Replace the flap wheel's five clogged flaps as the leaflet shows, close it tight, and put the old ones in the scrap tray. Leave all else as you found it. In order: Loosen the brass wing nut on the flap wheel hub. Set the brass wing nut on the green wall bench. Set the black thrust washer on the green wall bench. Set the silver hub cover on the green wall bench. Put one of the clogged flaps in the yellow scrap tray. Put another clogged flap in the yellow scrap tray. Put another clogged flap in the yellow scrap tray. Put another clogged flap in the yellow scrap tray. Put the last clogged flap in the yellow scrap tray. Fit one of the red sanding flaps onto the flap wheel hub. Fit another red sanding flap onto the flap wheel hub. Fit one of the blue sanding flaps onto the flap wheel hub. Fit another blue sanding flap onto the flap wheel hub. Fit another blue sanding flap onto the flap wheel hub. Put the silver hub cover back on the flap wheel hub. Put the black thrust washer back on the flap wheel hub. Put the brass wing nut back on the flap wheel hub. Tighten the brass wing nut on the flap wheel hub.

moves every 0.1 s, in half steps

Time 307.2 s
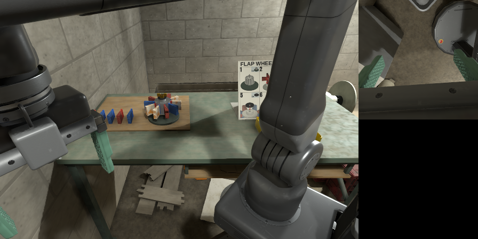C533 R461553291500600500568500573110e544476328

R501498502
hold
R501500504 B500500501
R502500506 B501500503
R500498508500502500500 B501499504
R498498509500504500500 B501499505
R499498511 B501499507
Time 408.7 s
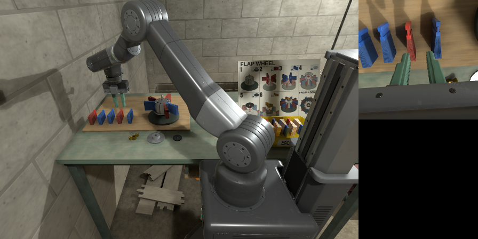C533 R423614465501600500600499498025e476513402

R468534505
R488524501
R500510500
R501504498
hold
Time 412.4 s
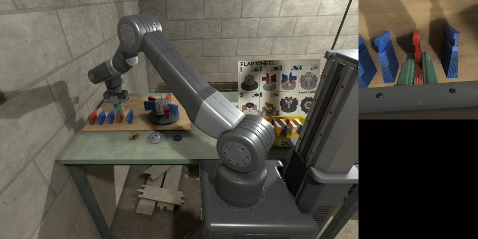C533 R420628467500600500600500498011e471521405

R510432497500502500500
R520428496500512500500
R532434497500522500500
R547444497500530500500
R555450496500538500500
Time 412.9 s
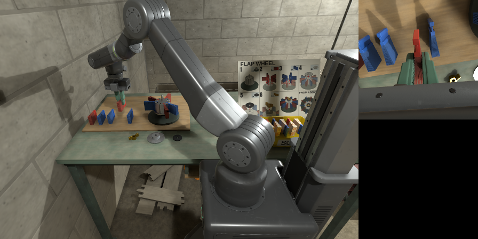C533 R426610466500600500599500483011e479510402

R563460494500540500500
R567468495500540500500
R572476496500540500500
R574480495499540498500
R575486493499538498500
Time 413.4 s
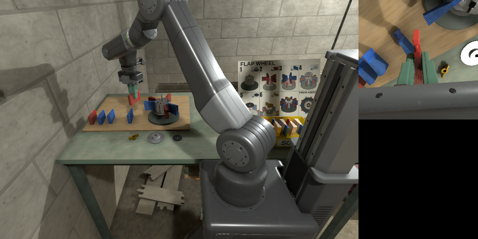C533 R444603466500600500586500448011e491500398

R575490493500538500500
R573492493500540500500
R567492495500540500500
R551494496500534500500
R530496497500526500500
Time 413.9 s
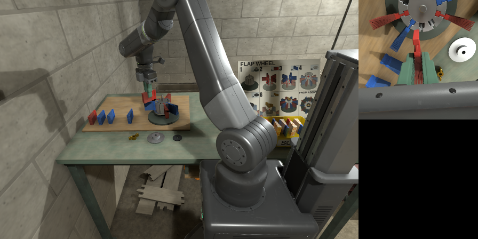C533 R461601465500600500563500422011e500493396

R516498497500516500500
hold
hold
hold
R499512498
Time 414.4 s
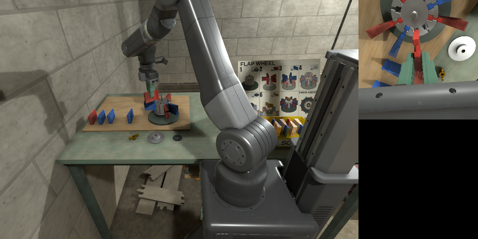C533 R463601465500600500557500418011e501492396

R498524499
R497524497
R499516498
R501512498
R502510499
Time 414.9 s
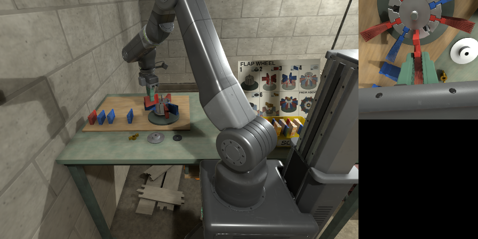C533 R462607464500600500557500418011e499494398

R501506498
hold
hold
hold
R502510499
R502522499
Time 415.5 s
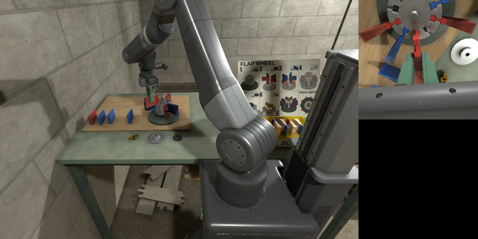C533 R462608464500600500557500418011e499495399

R501536498
R501540498
R501536498
R502524499
R501514498
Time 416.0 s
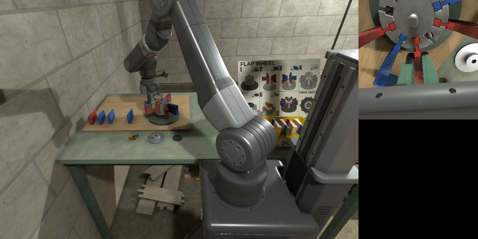C533 R462617464500600500557500418011e496499402

R501508498500500500514
R501504498
hold
hold
R502498499
hold
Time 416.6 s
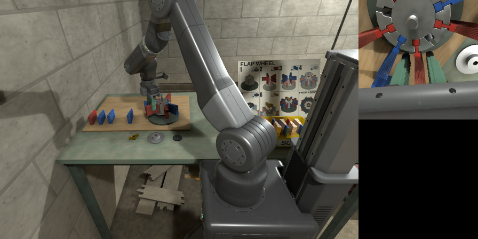C533 R462619465500600500557500418025e495499403

hold
hold
R501484498
R501468498
R501444498
R497432497500498500500
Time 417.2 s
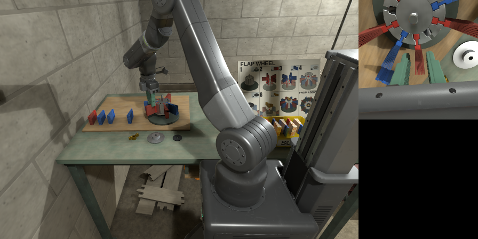C533 R462611464500600500557500418025e497497400

R473442500500492500500
R446466499500484500505
R416494499501476504500
R398514501502470508500
R390524501501466512500
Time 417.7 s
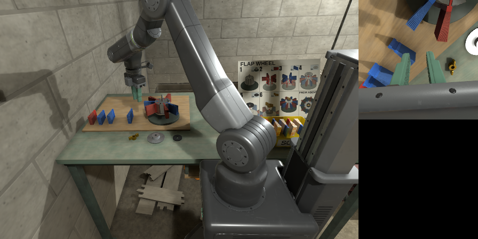C533 R443607465496600500572503431028e492499399

R390524501502464514500
R390522501505462517500
R388522502505462517500
R388522502505464517500
R390524501508464519500
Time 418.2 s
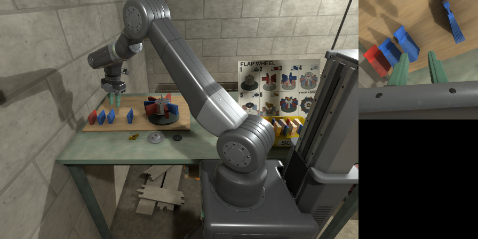C533 R413613466482598500590516459030e478511402

R392522500509464516500
R394520500510464514500
R406518500509464510500
R425514501509468508500
R452510501507474504500
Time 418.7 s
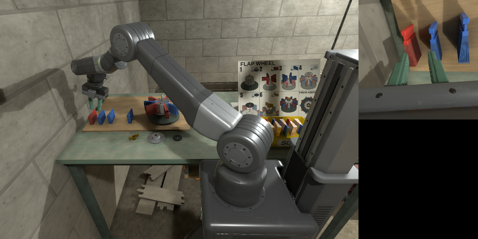C533 R388619466474596501596526490030e465527404

R473504500507482502500
R487500498504490501500
R495500497
hold
hold
hold
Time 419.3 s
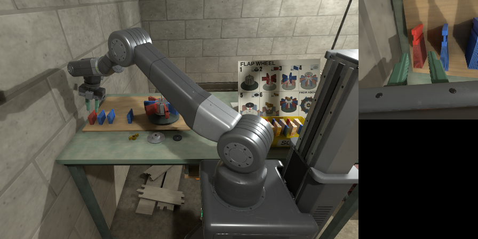C533 R385620466474596501596527497030e463530404

R498508499
R496520499
R494532500
R491534498
R491530498
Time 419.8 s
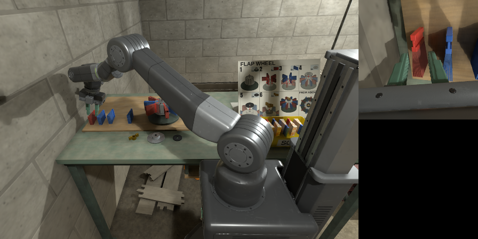C533 R383627466474596501596526497030e461535405

R495520497
R499514498
R499508498
hold
hold
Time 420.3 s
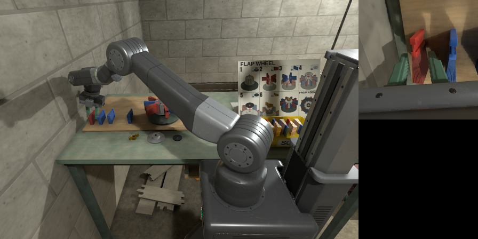C533 R382630466473596501596527497030e460538405

R502498499501500502470
hold
hold
hold
hold
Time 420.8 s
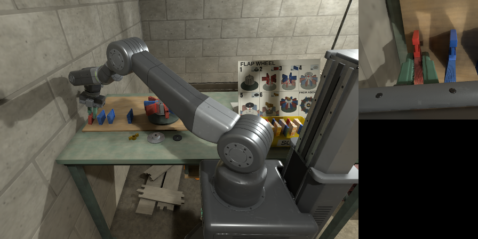C533 R382630466473596501596527497011e460537405

hold
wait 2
R501482498
R501464498
R503438497
R512424499500496500500
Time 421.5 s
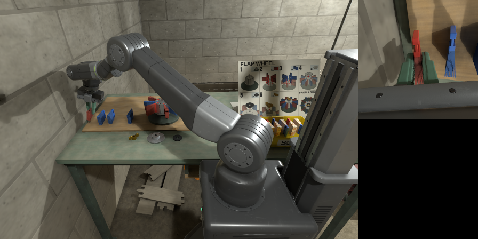C533 R383621466473596501596527498011e461534404

R540424501504484499500
R574436503508470498500
R597448503510464497500
R607458504509462495500
R612464505510462493500
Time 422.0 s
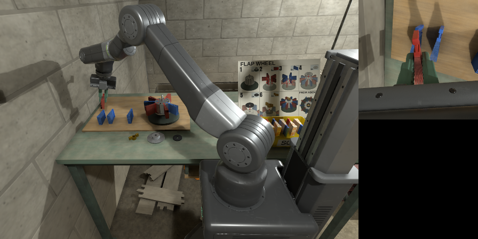C533 R404607468474597501593524527011e474515402

R614466504510462491500
R614466504509462489500
R614466504507462488500
R614466504507462488500
R614466504507462488500
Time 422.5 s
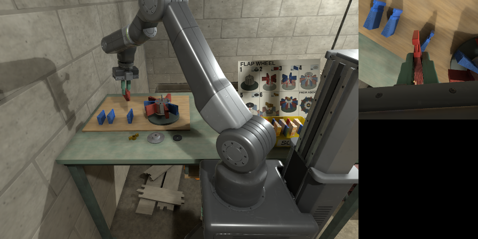C533 R434598469483599501580513559011e490501400

R614464506504460486500
R614464506504460486500
R612466507505462488500
R614468504503462489500
R616474506503460489500
